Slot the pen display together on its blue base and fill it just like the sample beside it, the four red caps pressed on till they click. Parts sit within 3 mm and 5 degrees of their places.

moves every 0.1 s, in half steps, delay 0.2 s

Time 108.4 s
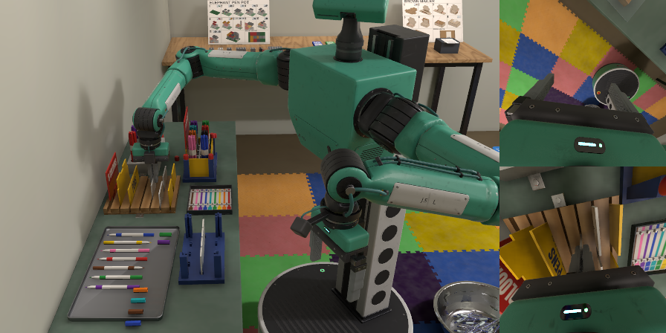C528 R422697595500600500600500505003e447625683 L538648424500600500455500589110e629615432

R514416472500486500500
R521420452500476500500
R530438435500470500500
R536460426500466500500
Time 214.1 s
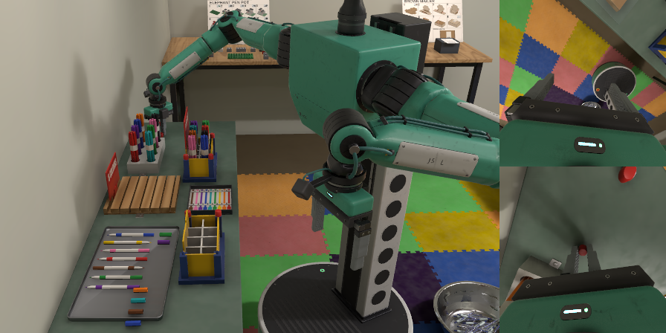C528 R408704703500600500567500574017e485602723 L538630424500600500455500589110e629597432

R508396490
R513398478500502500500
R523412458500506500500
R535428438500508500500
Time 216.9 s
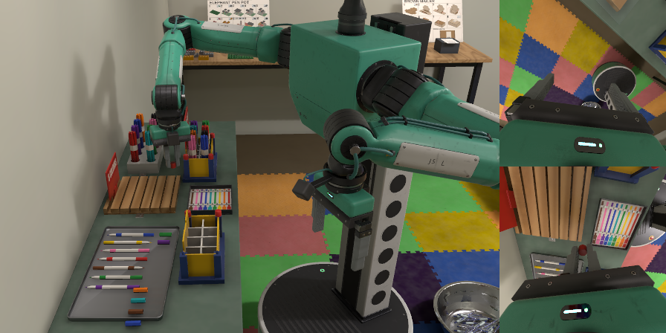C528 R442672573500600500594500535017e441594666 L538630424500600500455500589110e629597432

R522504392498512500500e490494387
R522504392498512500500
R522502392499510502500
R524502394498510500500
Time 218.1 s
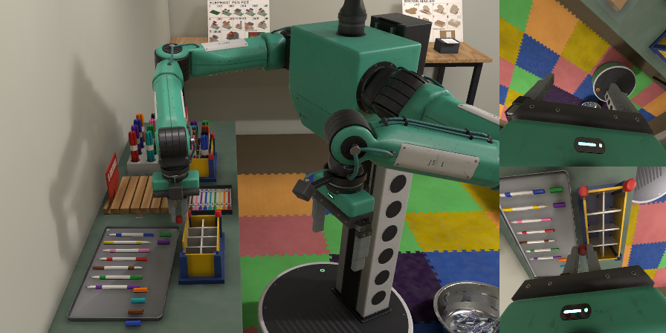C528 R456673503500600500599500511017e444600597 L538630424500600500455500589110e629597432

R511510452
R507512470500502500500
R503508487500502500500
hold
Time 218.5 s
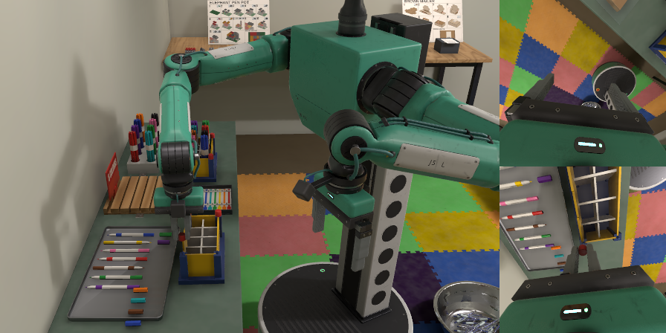C528 R459675489500600500600500506017e452603582 L538630424500600500455500589110e629597432

hold
hold
hold
hold
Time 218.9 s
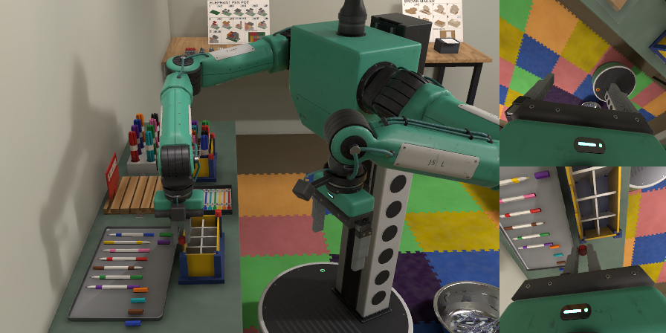C528 R459676488500600500600500505017e454604580 L538630424500600500455500589110e629597432

R501502506
hold
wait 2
R500522502
R500542502
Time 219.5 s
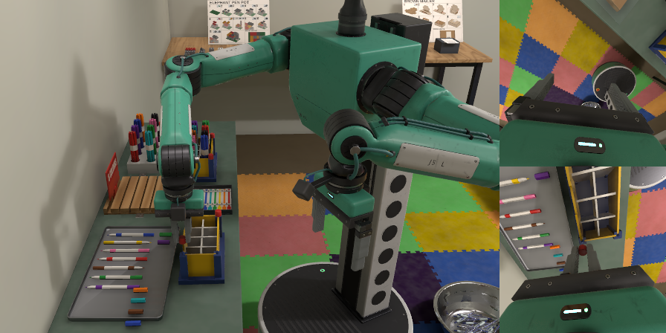C528 R460676489500600500600500505017e453604581 L538630424500600500455500589110e629597432

R500544502
R500528502
R501520504
R501516504
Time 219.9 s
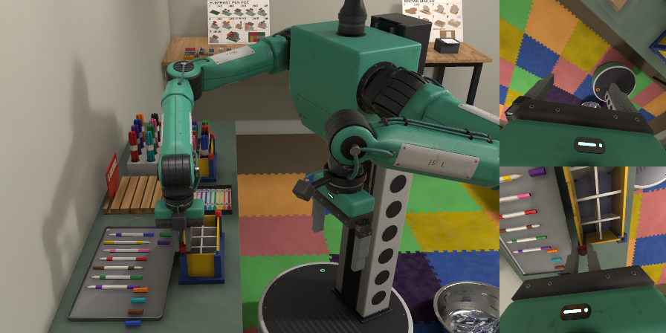C528 R459683489500600500600500505017e454608580 L538630424500600500455500589110e629597432

R500512502
hold
hold
R500506502500500500510
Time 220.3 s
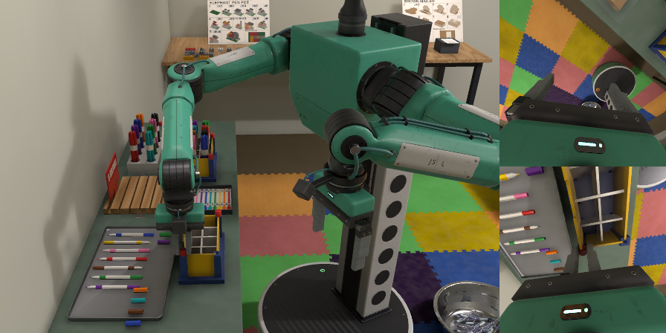C528 R459685489500600500600500505017e455609580 L538630424500600500455500589110e629597432

R501506504500500500508
hold
hold
R500498502
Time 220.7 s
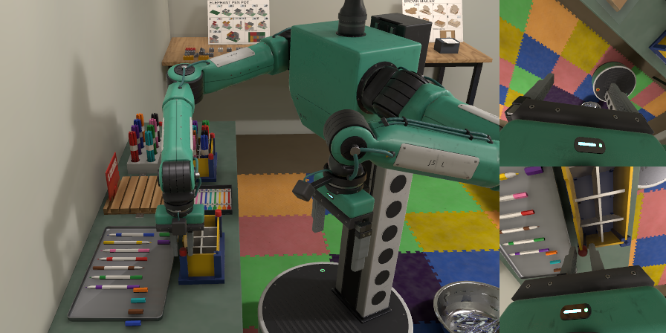C528 R459686489500600500600500505025e455610579 L538631424500600500455500589110e629597432

hold
hold
hold
R500480502
R502464501
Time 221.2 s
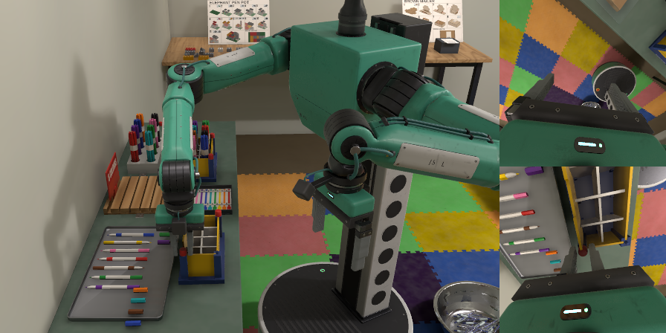C528 R459686489500600500600500505025e455610579 L538630424500600500455500589110e629597432

R502472501
hold
hold
R500502502500500500475
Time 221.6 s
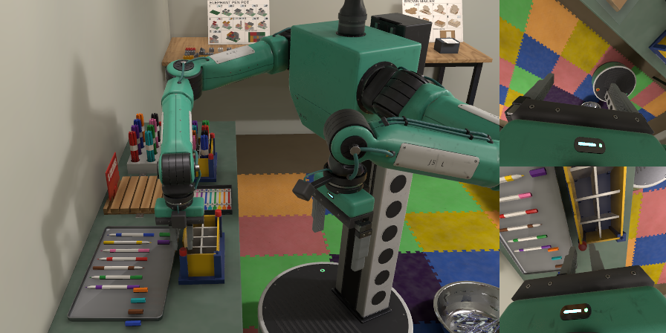C528 R460681488500600500600500505025e454607580 L538630424500600500455500589110e629597432

hold
hold
hold
hold
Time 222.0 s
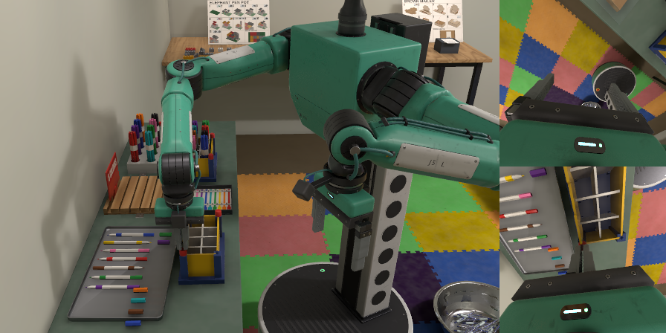C528 R459681488500600500600500505000e454607580 L538630424500600500455500589110e629597432

R500506502
R500512502
R501510504
hold
hold
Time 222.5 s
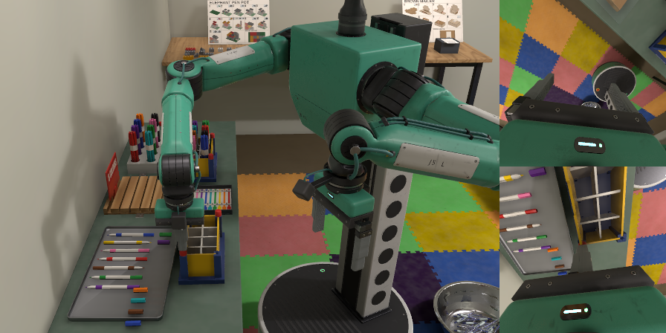C528 R460682488500600500600500505000e454608580 L538630424500600500455500589110e629597432

R500514502
R500524502
R501530504
R501534504
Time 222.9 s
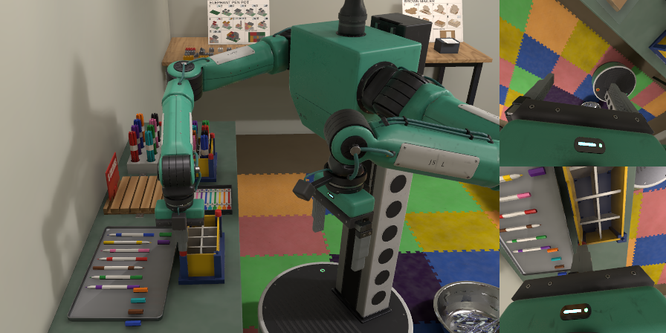C528 R460682488500600500600500505000e454608580 L538630424500600500455500589110e629597432

R501536504
hold
hold
R501510504
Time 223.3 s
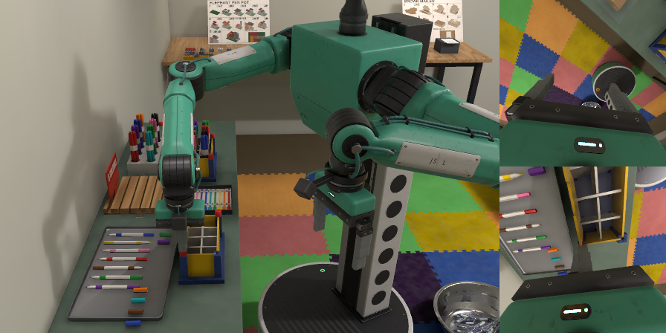C528 R460682488500600500600500505000e455608579 L539630424499600500455500589110e629597432

R499482504
R498442511e489452513
R499406521498500500500e481432523
R496408542
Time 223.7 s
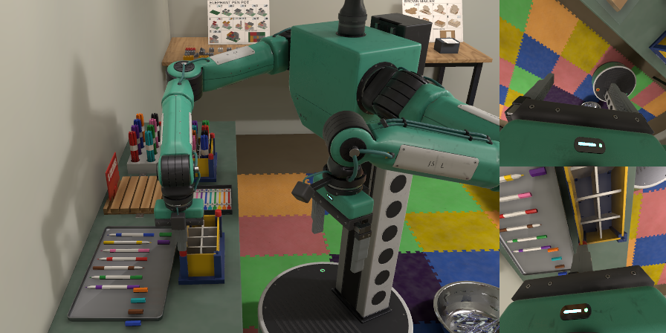C528 R459680488500600501600500505000e454608579 L538631423500600500455500589110e629597432

R489430564500500500530
R480458587
R477480602
R475496611
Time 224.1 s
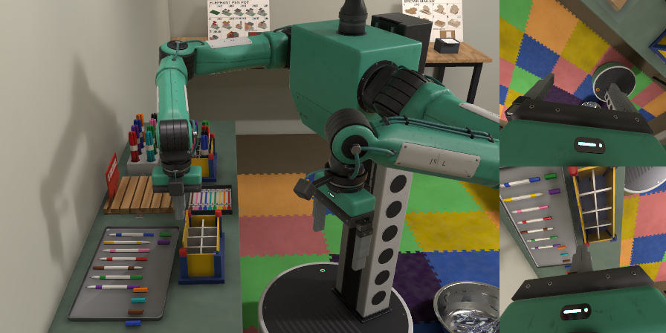C528 R457663498500600500600500505010e449596588 L538630424500600500455500589110e629597432

R475504613
R478510614
R478510614
R477510612
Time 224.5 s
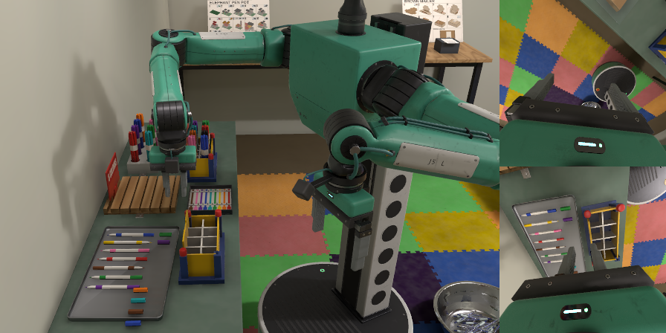C528 R452662521500600500600500505030e440593610 L538630424500600500455500589110e629597432

R477510612e490488607
R480510614e497488608
R479510612e503492606
R480510614
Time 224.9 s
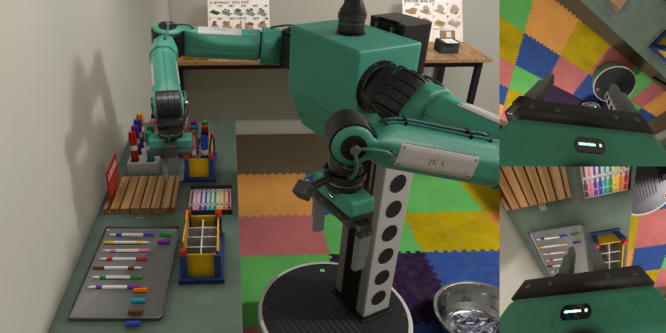C528 R447664544500600500600500505030e436592633 L538630424500600500455500589110e629597432

R480510614
R482510613
R482510613
R481510611e535498605
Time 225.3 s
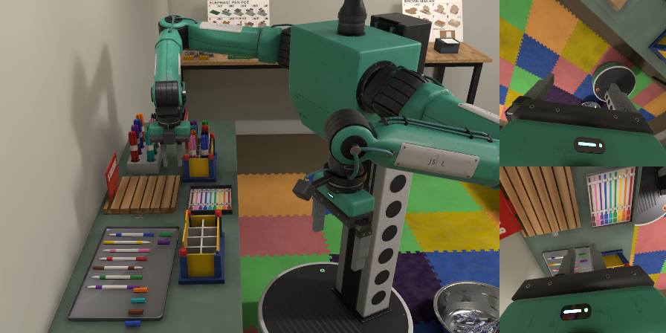C528 R443665567500600500600500505030e438593656 L538630424500600500455500589110e629597432

R482510613e542498607
R482510613e549502603
R482510615e555502602
R484512613 Le493498497
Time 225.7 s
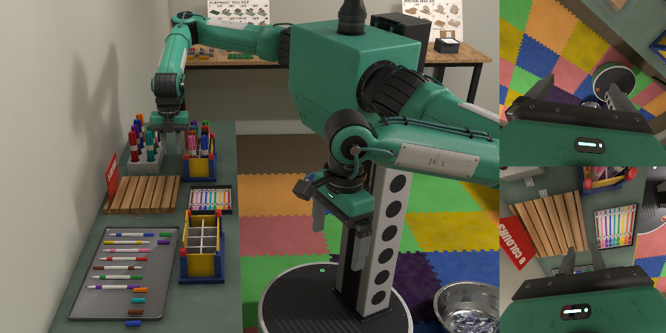C528 R439667591500600500600500505030e446594679 L538630424500600500455500589110e629597432

R483508611e564504590
R484512613
R483506611
R486512612
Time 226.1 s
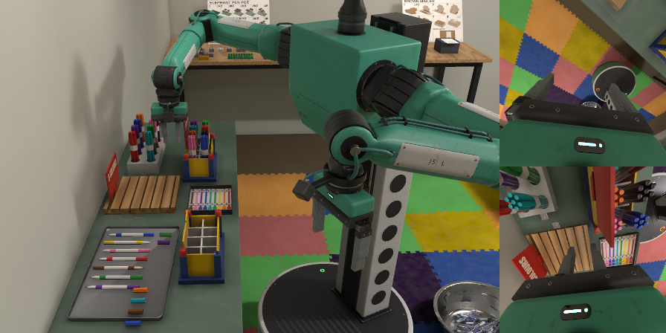C528 R435669614500600500600500505030e459596700 L538630424500600500455500589110e629597432

R484510613
R482510613
R481510611
R481510611
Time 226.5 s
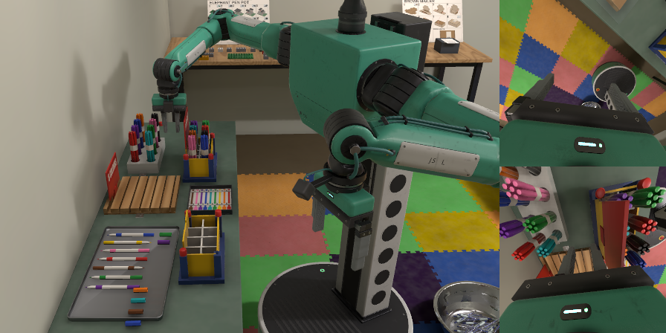C528 R432670638500600500600500505030e475598716 L538630424500600500455500589110e629596432

R481508611e566514538
R481510611e563514530
R479510610e555512524
R477508610e548508519
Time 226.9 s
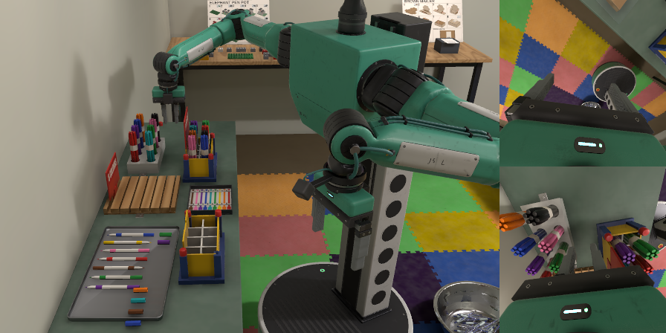C528 R427672661500600500600500505030e490600726 L538630424500600500455500589110e629596432

R476510608e541512515
R474510609
R473510609
R469508610
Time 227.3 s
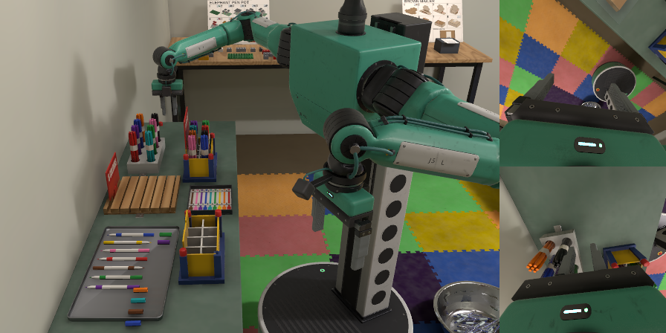C528 R422674684500600499600500505030e501603730 L538630424500600500455500589110e629597432

R468510608
R463510605
R461512604
R460522602
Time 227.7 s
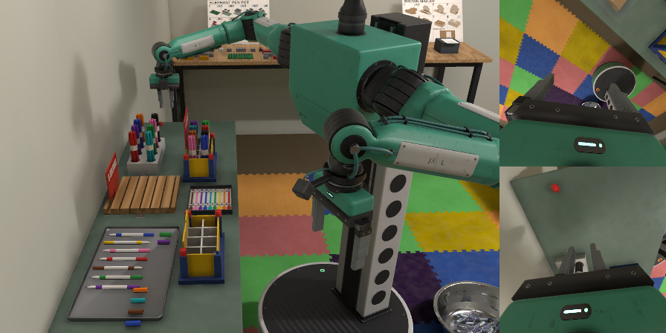C528 R416675707500600499600500505030e504603732 L538630424500600500455500589110e629597432

R461536594
R463558579
R469574561
R480576538
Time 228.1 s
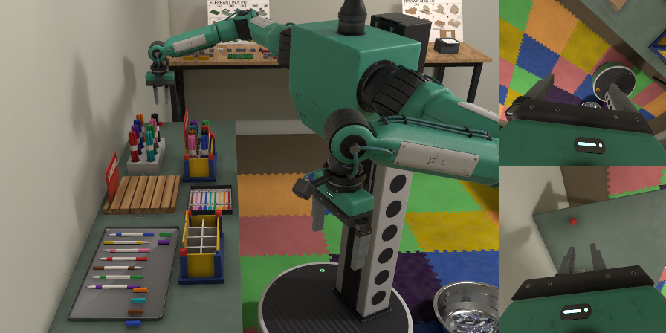C528 R407681728500600499600500505030e498602729 L538630424500600500455500589110e629597432

R490568519
R497556507
R500542502
R502524501500500500500
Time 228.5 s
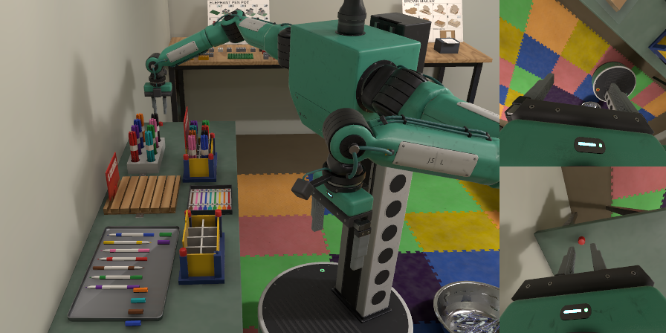C528 R403696735500600500600500505030e488602724 L538630424500600500455500589110e629597432

hold
hold
hold
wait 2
R499500496
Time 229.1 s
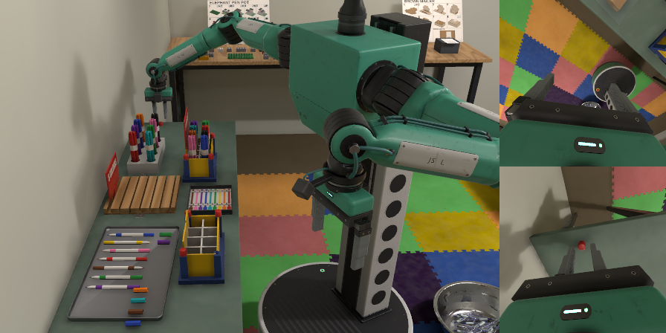C528 R403700735500600500600500505030e485603723 L538630424500600500455500589110e629597432

hold
hold
hold
R501522498
R499542496
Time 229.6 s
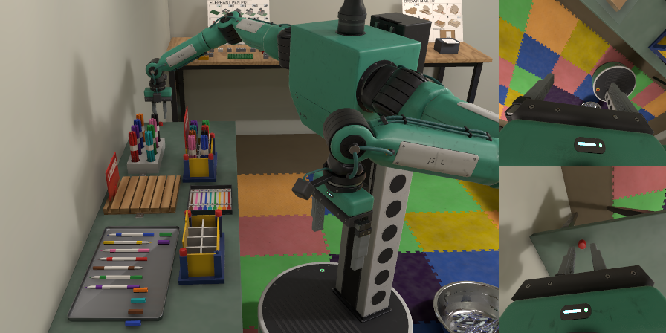C528 R403700735500600500600500505030e485603723 L538630424500600500455500589110e629597432

R499540496
R500522500
R502508501
hold
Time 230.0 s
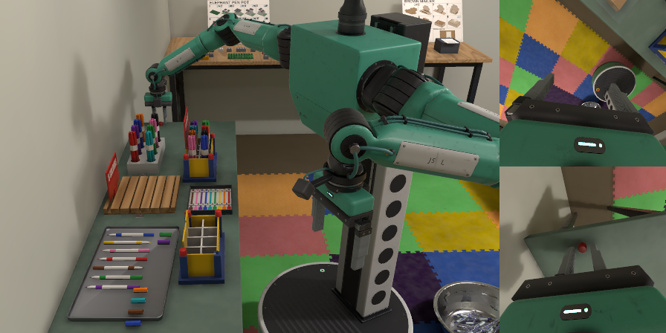C528 R403706734500600500600500505030e481604720 L538630424500600500455500589110e629597432

hold
R500500500500500500470
hold
hold
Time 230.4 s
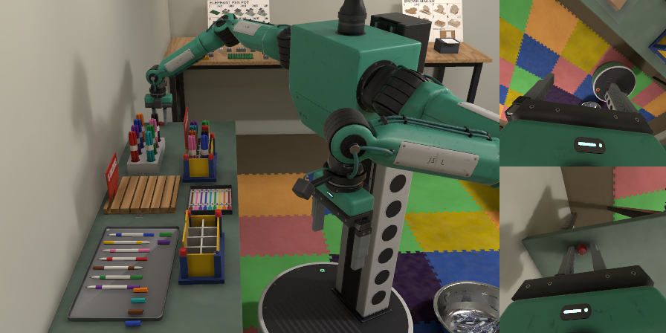C528 R403707734500600500600500505030e481604720 L538630424500600500455500589110e629597432

hold
R502502500
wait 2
R502476500
R502448500
R502418501
